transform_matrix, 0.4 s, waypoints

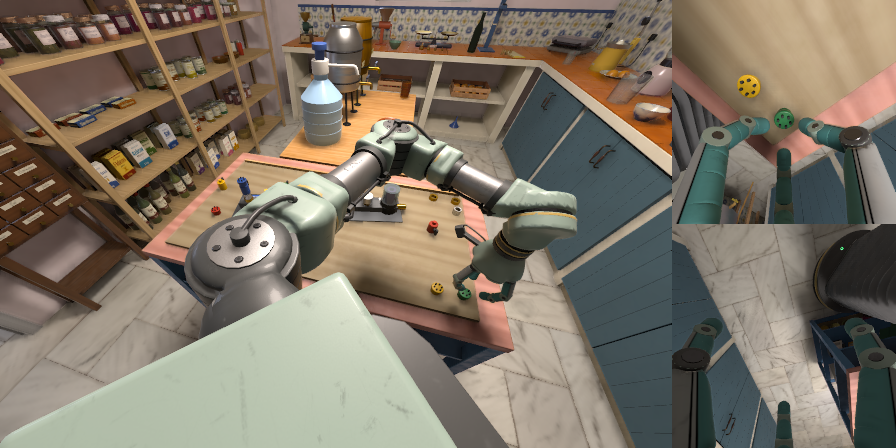R 396 -382 267, 0 0 -100, 0 100 0, 142, tips 0 -82 147, 71 41 147, -71 41 147. L 470 128 74, 0 0 -100, 81 59 0, 39, tips 0 28 146, 24 -13 146, -24 -14 146. Base. Head 61 48. Camera 64 68 570, 32 59 -74, 87 -48 0
right matrix: -1.000 0.000 -0.002 0.396 0.000 1.000 0.001 -0.382 0.002 0.001 -1.000 0.267; gripper: 0.142; thumb: 0.000 -0.082 0.147; index: 0.071 0.041 0.147; middle: -0.071 0.041 0.147
left matrix: -0.587 0.810 0.002 0.470 0.810 0.587 0.002 0.128 0.001 0.003 -1.000 0.074; gripper: 0.039; thumb: 0.000 0.028 0.146; index: 0.024 -0.013 0.146; middle: -0.024 -0.014 0.146
base: 0.000 0.000 0.000
head: 1.065 0.836

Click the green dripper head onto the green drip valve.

right matrix: -1.000 0.000 -0.001 0.396 0.000 1.000 0.000 -0.382 0.001 0.000 -1.000 0.267
left matrix: -0.588 0.809 0.004 0.470 0.809 0.588 0.002 0.129 -0.001 0.004 -1.000 0.050; thumb: 0.000 0.027 0.146; index: 0.023 -0.013 0.146; middle: -0.023 -0.013 0.146
